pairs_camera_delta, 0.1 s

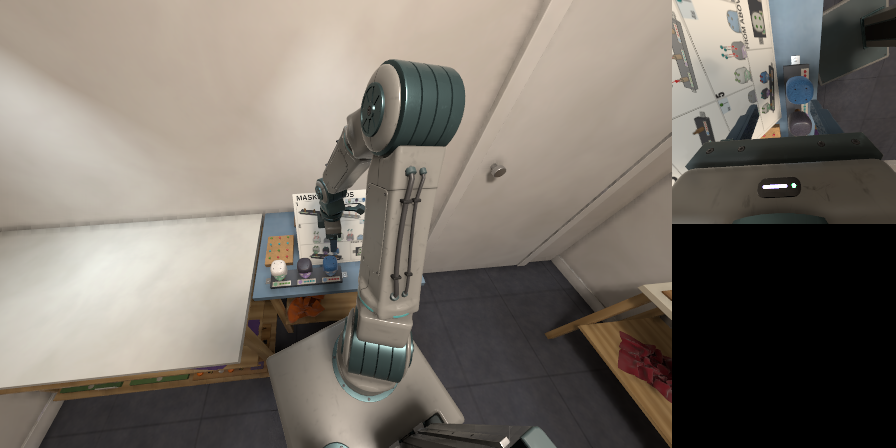R -13 50 774, 0 66 75, 10 75 -65, 75. Camera 816, 0 -66 -75

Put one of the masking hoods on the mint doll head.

position x=+6 y=-53 z=-10 rotation rx=+0.0 ry=+0.1 rz=+0.1 grip=+3
